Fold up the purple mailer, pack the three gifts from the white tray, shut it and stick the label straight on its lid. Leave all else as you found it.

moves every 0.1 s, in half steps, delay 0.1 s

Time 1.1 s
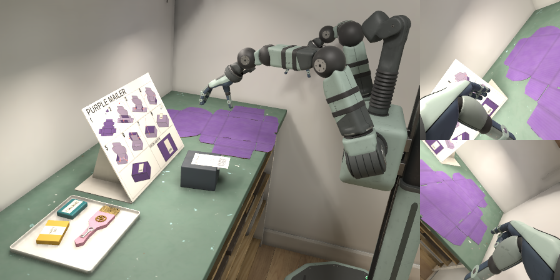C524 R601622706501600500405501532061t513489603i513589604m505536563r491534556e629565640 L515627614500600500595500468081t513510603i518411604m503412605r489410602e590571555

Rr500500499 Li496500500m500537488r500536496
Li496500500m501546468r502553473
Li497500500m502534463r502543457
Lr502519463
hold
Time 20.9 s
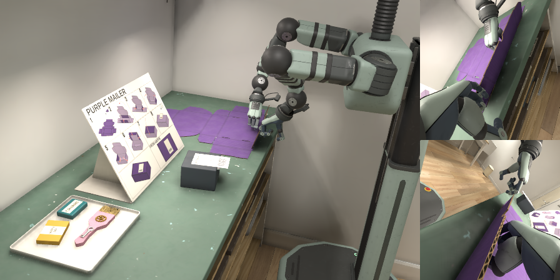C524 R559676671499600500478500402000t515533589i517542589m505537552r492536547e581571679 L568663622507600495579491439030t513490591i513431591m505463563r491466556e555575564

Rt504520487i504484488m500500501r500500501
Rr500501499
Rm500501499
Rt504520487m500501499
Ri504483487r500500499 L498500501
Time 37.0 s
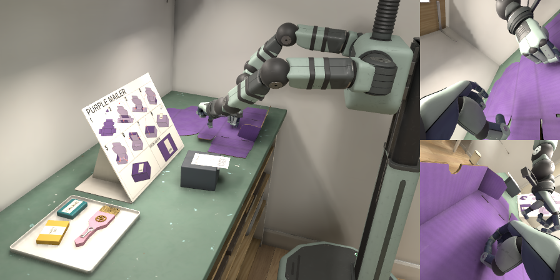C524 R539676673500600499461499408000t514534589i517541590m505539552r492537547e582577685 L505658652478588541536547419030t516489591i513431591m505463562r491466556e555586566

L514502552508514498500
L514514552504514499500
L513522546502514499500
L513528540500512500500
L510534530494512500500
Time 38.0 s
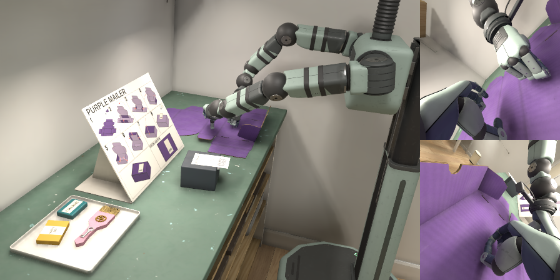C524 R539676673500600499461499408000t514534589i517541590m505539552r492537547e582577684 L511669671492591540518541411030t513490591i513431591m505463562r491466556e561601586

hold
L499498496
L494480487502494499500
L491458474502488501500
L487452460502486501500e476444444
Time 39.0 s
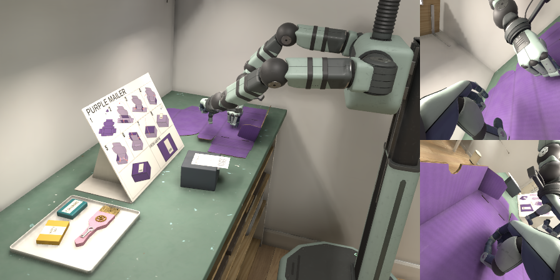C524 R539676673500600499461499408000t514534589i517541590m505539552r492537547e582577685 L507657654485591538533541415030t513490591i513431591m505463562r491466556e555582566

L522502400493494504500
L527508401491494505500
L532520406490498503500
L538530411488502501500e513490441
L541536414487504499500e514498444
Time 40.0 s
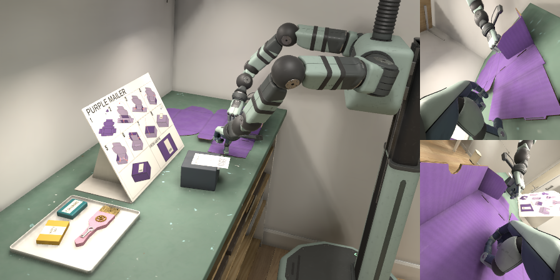C524 R539676673500600499461499408000t514534589i517541590m505539552r492537547e582577685 L522672611481595523534528410030t513490591i513431591m505463562r491466556e559579541

L502512508
L504506513
L503506518
L504506515t501501500
L503504510t502501500
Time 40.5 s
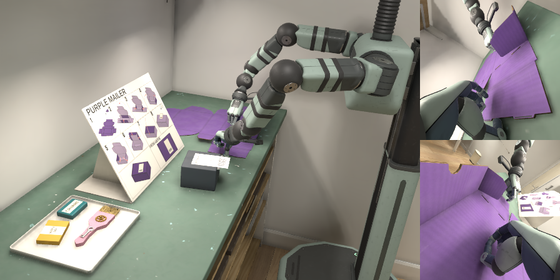C524 R539676673500600499461499408000t514534589i517541590m505539552r492537547e582577685 L522673613480595522534528410030t511490591i513431591m505463562r491466556e558580543

hold
L502506508t504500500
hold
L504506505t504499500
L506502498t505499500
L508496492
L497468503500498500500t505500500
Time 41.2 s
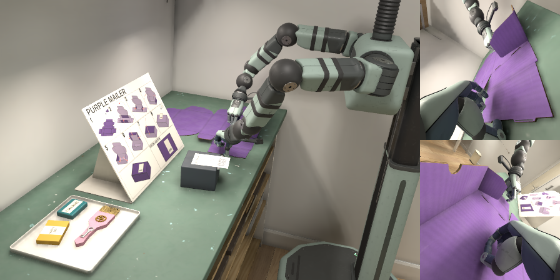C524 R539676673500600499461499408000t514534589i517541590m505539552r492537547e582577685 L523673613481596522533528410030t512490591i513431591m505463562r491466556e558579542

L477442523500494500500
L452456551502490499500
L434492570501486498500t498500500e483516561
L428510578499486498500t497500500e483534573
L429514574499486498500
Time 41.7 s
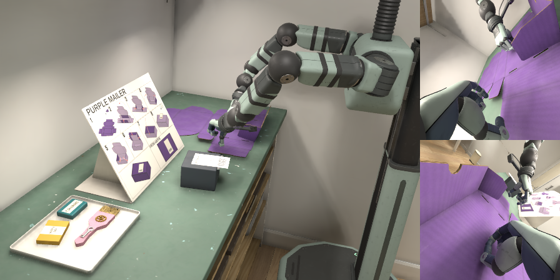C524 R539676673500600499461499408000t514534589i517541590m505539552r492537547e582577685 L512666624480596521541528413030t515490591i513431591m505463562r491466556e556578553

L443524557500488500500
L463534539500490500500
L481532522
L494520510
L500508508
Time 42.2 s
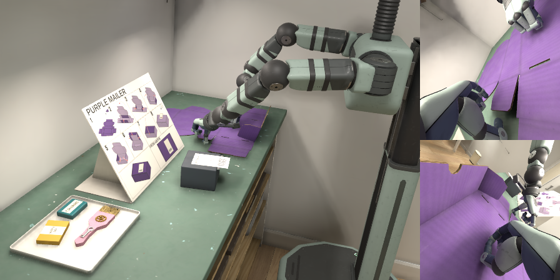C524 R539676673500600499461499408000t514534589i517541590m505539552r492537547e582577684 L501673636479596519548527417030t513490591i513431591m505463562r491466556e555587565

L504504515
L505502517
L504502515
L503494512502500501500
L502482508504502501500
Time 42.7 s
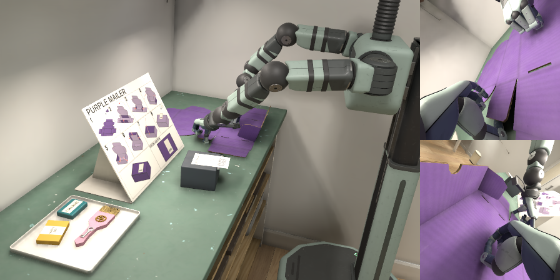C524 R539676673500600499461499408000t514534589i517541590m505539552r492537547e582577684 L502673640479596519548527417030t513490591i513431591m505463562r491466556e555587568

L500468508507504502500
L504460513509506502500
L505458519516508504500
L507460525520510505500
L509462531520512505500
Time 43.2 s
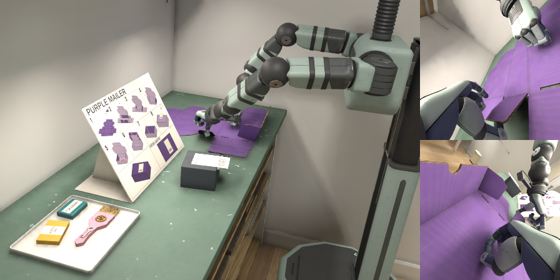C524 R539676673500600499461499408000t514534589i517541590m505539552r492537547e582577684 L503662645478592532542539418031t513490591i513431591m505463562r491466556e555584565

L511468539519514503500
L512478544516514500500
L514488550512514499500
L515500554506514500500t499499499
L516512552502514499500
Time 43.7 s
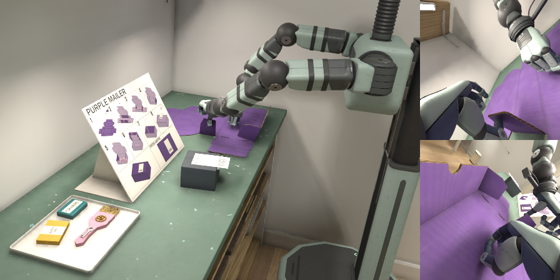C524 R539676673500600499461499408000t514534589i517541590m505539552r492537547e582577684 L507657658482587547530550419030t513490591i513431591m505463562r491466556e555588570

L515524546502512499500
L513530540500512500500
L509534531495512497500
L507536525489512497500t501501500
L505532519487510497500
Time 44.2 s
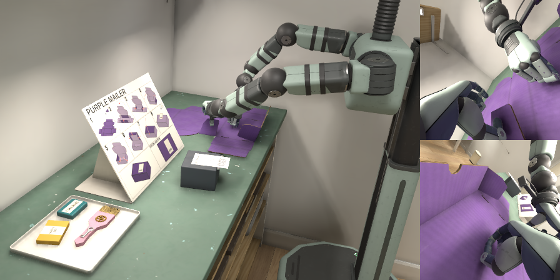C524 R539676673500600499461499408000t514534589i517541590m505539552r492537547e582577684 L510665668489589545521546414029t512489590i513431591m505463562r491466556e559598581

L504526515487508497500
L504516507491506498500
L502506501t501501500
hold
hold
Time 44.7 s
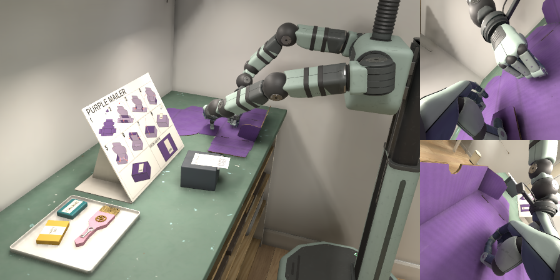C524 R539676673500600499461499408000t514534589i517541590m505539552r492537547e582577684 L511669670492591540518541410030t513490591i513431591m505463562r491466556e561601586

hold
L499498496
L496478487502494499500
L491456474504488501500
L486450458504484501500e477442446
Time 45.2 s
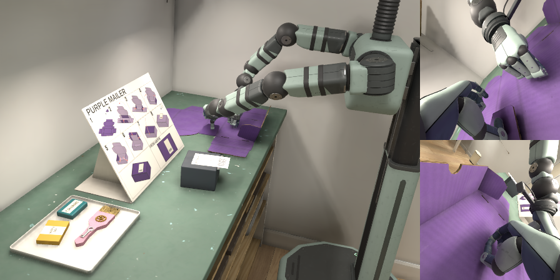C524 R539676673500600499461499408000t514534589i517541590m505539552r492537547e582577684 L510664667490591541522542412031t513490591i513431591m505463562r491466556e558594582

L484460448500484500500t499500500e482454443
L481472445498486499500e491458451
L483482438498486499500e493466452
L497490422494488502500
L513496405492490502500
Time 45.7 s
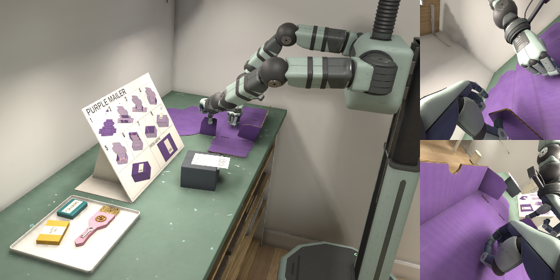C524 R539676673500600499461499408000t514534589i517541590m505539552r492537547e582577685 L506657653485591538533541415031t513490591i513431591m505463562r491466556e555582566

L525502402493494504500
L530510405490496503500
L533522408488500501500
L538532413488502501500
L539536417488504501500
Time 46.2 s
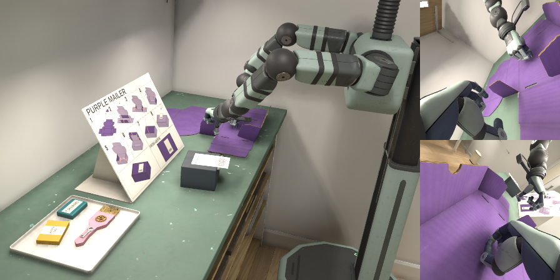C524 R539676673500600499461499408000t514534589i517541590m505539552r492537547e582577685 L515661624480594528535534413031t513490591i513431591m505463562r491466556e557574548

L538540419487504499500e513504451
L527546447
L515552473496502499500
L504540491
L502524501
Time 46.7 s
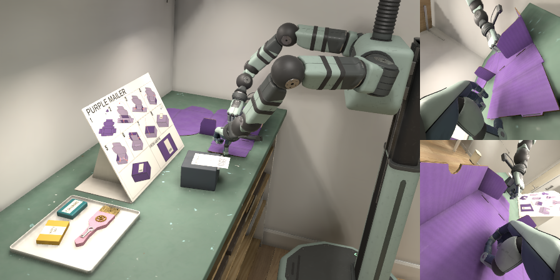C524 R539676673500600499461499408000t514534589i517541590m505539552r492537547e582577685 L521672611481596522533528410031t513490591i513431591m505463562r491466556e558578542

L502512508
L504506513
L505506517t501500500
L505506517
Lt502500500
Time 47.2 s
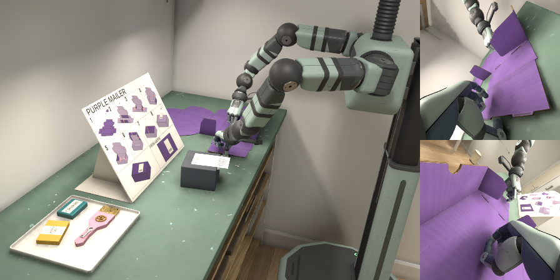C524 R539676673500600499461499408000t514534589i517541590m505539552r492537547e582577685 L522673613480596522533528410030t511490591i513431591m505463562r491466556e558579544

hold
Lt503500500
hold
L502504506t504500500
L502504508
L501504510t504500500
L501506512t504500500
L501504512
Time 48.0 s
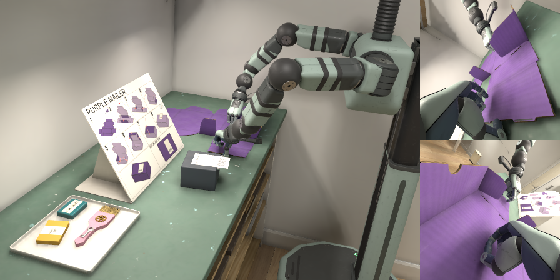C524 R539676673500600500461499408000t514534589i517541590m505539552r492537547e582577685 L522673614480596521533527409031t512491591i513431591m505463562r491466556e557579544

L503496512504500499500t504499500
L504484513506502500500
L504474515513506503500t505498500
L506466515518510505500
L509462518521512507500t505497499
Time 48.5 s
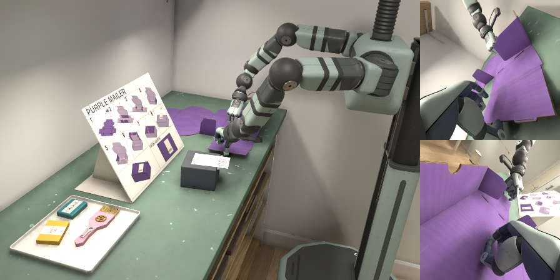C524 R539676673500600499461499408000t514534589i517541590m505539552r492537547e582577685 L522669615480593529528534410032t512492591i513431591m505463562r491466556e558578542

L510460522522512506500t504497499
L511462524524514506500t504497499
L511466526524514506500t504497499
L510466528524512504500
L510466528519510501500
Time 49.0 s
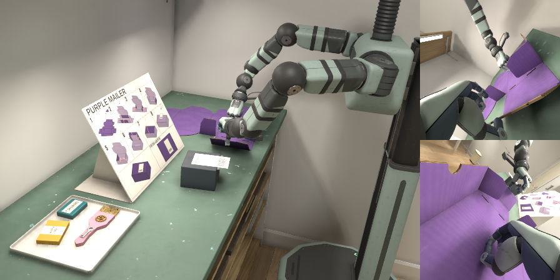C524 R539676673500600499461499408000t514534589i517541590m505539552r492537547e582577685 L524658620480583551514554417029t514488590i513431591m505463562r491466556e560581538

L510462530513510501500
L510458537506510500500
L513456546502510499500
L515458554500508500500t500501500
L516462560496504499500t499501500e495470526
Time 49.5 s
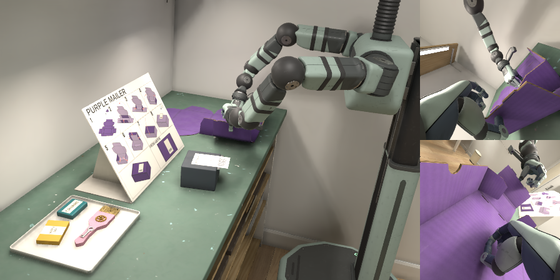C524 R539676673500600499461499408000t514534589i517541590m505539552r492537547e582577685 L528647630484581556507558419029t516488590i513431591m505463562r491466556e559575542

L516466564492500500500t498501500
L513472571494500500500
L513476577496500499500t498501500
L512486575
L513492563498498501500
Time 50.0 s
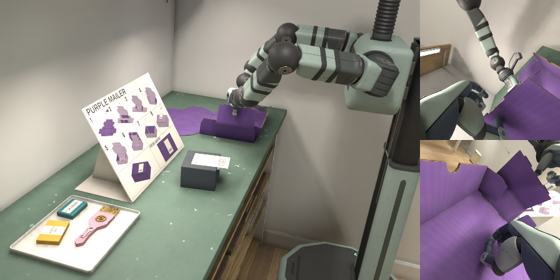C524 R539676673500600499461499408000t514534589i517541590m505539552r492537547e582577685 L532640649485584552507553416030t513490591i513431591m505463562r491466556e557569554

L501486512494496502500
L486474463488494503500
L483470453484496500500
L490470472482504495500
L495468491481510491500
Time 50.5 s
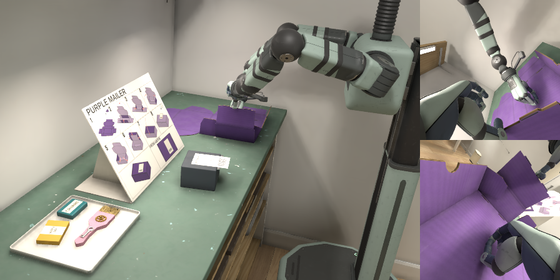C524 R539676673500600499461499408000t514534589i517541590m505539552r492537547e582577685 L530633645486590540508542410031t513490591i513431591m505463562r491466556e559558553

L498470501480514489500
L501482502488510493500
L500494500
hold
hold
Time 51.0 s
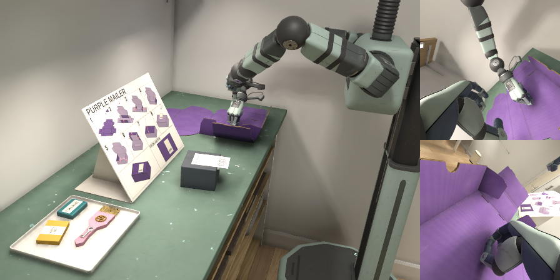C524 R539676673500600499461499408000t514534589i517541590m505539552r492537547e582577685 L530629645491594534505535406031t513490591i513431591m505463562r491466556e561553555

R506482507502506499500m500499501 L520516513489506499500t500498500i500502500
R509444516502514499500t502512494i502492493m500499502r500499502 L541532528481512497500t501495500i501505500
R515424531500524500500t500492500i499511500m500498507r500497505 L553534535476514496500
R530430540500532500500t498479501i497522500m500499508r500496507 L557532532477514498500t501495500i501505500e499498558
R537438544500534500500t499476501i497525501m500500504r500499506 L557532532477514498500i500505500
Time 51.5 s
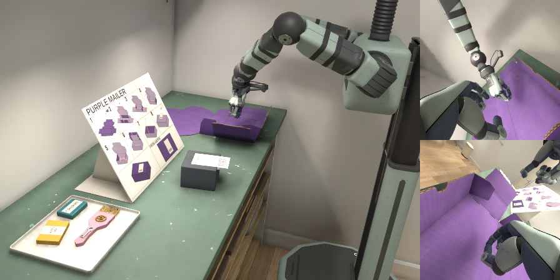C524 R542663679500600500446500416003t514528590i515551591m505536558r492534551e584562683 L540637651496598519496519402023t514485591i514436592m505463562r491466556e562551567

R539444543500534500500t499484501m500500504r500500504 L552536531478514496500i500505500
R544456540500534500500t500492500i499508500m500500503 L546540531478514496500t500499500i500505500
R557466540500534500500 L543542528479514498500t500498500i501505500
R575480539501534498500 L534546524487512499500t500497500i501505500
R587490536501532496500 L524550518496510499500t500496500i500505500
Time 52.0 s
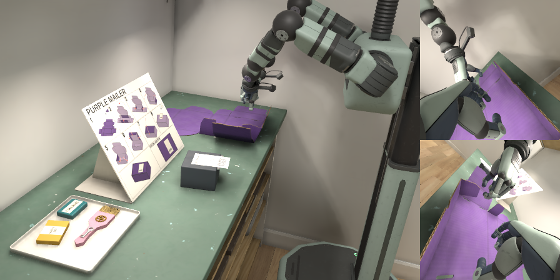C524 R556652692501600500422501438029t513510591i513568591m505536562r492534555e591546686 L552649659500600500484500401015t514482591i515444592m505463562r491466556e563554584

R591494535501534498500 L514556515500510500500t500496500i500505500
R590496533501534498500 L510556514501510502500t501496500i501505500
R593498535501534496500e519490530 L510560514500508500500t501496500i501505500
R588502534501532496500 L510560512500508500500t501496500i501505500
R571518524503528495500 L510562508t500496500i500505500
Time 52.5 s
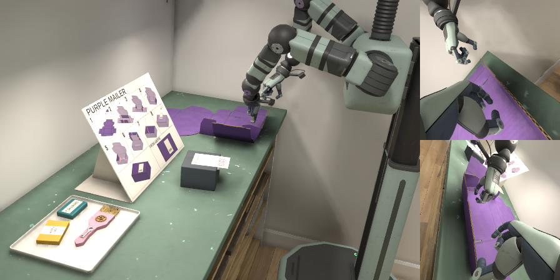C524 R581652702504600501406504466030t513510591i513569591m505536563r492534555e598542694 L555665663500600500475500403006t515476591i516451592m505464562r491466556e562567592

R552536515503526495500 L511562503t500496500i500505500
R530552502502520493500 L506548498t500497499i501505499
R511558493502514493500 L501526498t500496499
R502540493501508498500 L501518498t500496500
L501520496t500496501
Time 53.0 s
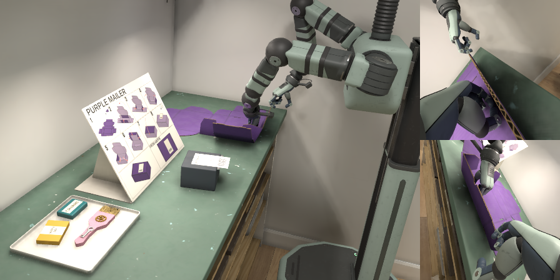C524 R589662703507600501402508483028t513510591i513565590m505536563r492534555e595551701 L556675664500600501474501403000t515470590i517457590m505464562r491466556e562576595

Ri499504502 L501520496
Ri499505502 L501520496t500497501i499500501
Ri499507502 Lt500497501
Ri499508503
R499508502i499509503 Li499498502
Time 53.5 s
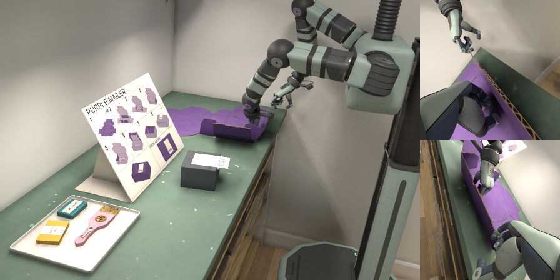C524 R589662703506600501402506483028t513510591i513565591m505536563r492534555e595551702 L557675664500600501474501403000t514468589i516458590m505464562r491466556e562576595

R519498503i499510502
R538492504500498494500i499509502
R530504502i500502500 Li499497502
R513522501499500498500i500497499 Lt500498502
R499532502500502500500i501495499
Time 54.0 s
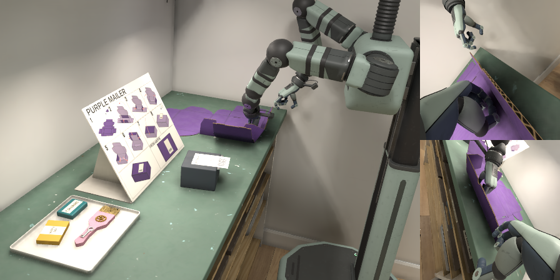C524 R595664703509600501402509482032t513510591i513572592m505536563r492534555e597553706 L556675664500600501474501403000t514467589i516457589m505463562r491466556e562576595

R489528505i500496499 Lt501499500i500500501
R473514507500504500500 Lt502491496i502507497m500500498r500500498
R459500509e477496463 Lt503484491i503514492m500500497
R451490509501504502500e481488462 Lt503482489i503515490r500500497
R449484510501506502500 Lm500500497
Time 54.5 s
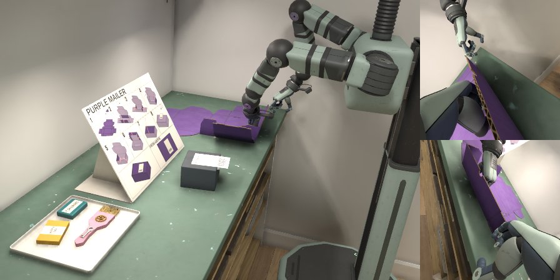C524 R587667705508600501401508485030t513510591i513568591m505536563r492534555e594555702 L556675665500600501474501403000t515467588i517458589m505463560r491466554e562576595

R449482510499510504500i500501500 L500518494498500501500r500500498
R450484506499516504500 Lm500500497r500500498
R451488495499518504500 Lr500500498
R453492486500518506500 Lm500500497r500500498
R460498476500518506500 Lr500499498
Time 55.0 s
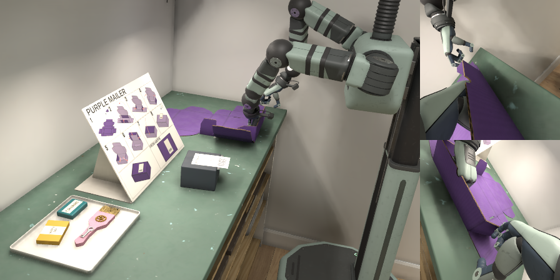C524 R572663705503600499400503501030t513510591i513568591m505536563r492534555e591551693 L556675665500600501474501403000t515466588i517458589m505463555r491466550e562576595

R464500468502518506500i500502500 Lm500500498r500499498
R472500460501514504500 Lm500499498r500499498
R480500456501510502500 Lt500500503i499499503m500500508r500501506
R490498455 Lt500498503
R500498454500502500500
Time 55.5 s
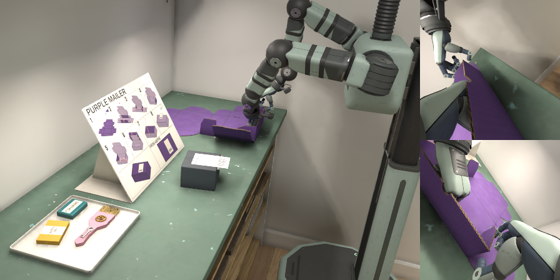C524 R566663694500600500401500511030t513510591i513570591m505536562r492534555e588550678 L556675664500600501474501404000t515466589i516458589m505464561r491466554e562576595

R511498456e501492466 Lt500498502i500500502
R517498458i500499500e506486484
R523500463e503492489
R525502470e501496496 Lt500497499i500503500m500500499
R518502483e501498502 Lt502489494i502509494m500500497r500500498
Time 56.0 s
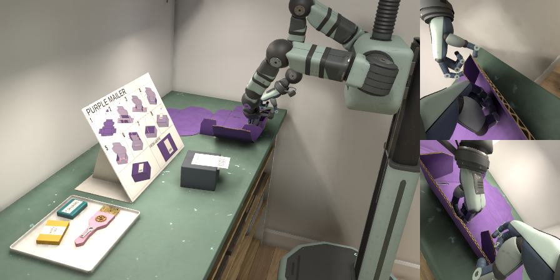C524 R572663684500600500401500511030t513510591i513569591m505536562r492534555e588547673 L556675664500600501474501403000t515466589i517458589m505463562r491466555e562576595

Re501500504 Lt503483489i503515489
Lt503482488m500500497r500500498
Lm500500497r500500498
Lr500500498
Lm500500497r500500498
Lr500500498
Lm500500498r500500498
